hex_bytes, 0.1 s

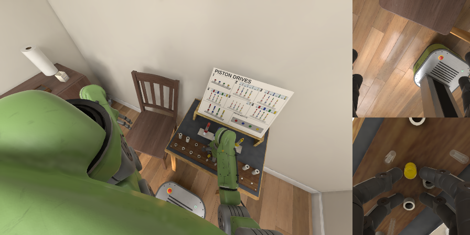R 225 797 247, 0 100 0, -16 0 99, 20, tips 19 -18 146, 18 18 147, -18 18 147, -18 -18 147. L -338 640 365, 0 100 0, 100 0 4, 126, tips 18 74 147, 18 -74 147, -18 -74 147, -18 74 147. Base. Camera 825, 0 84 55, 100 0 0

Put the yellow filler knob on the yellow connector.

7FA80080F800800800EB5800800800800800800800800800800800800800800800800800800000800800800800800800800800800800800800800800800
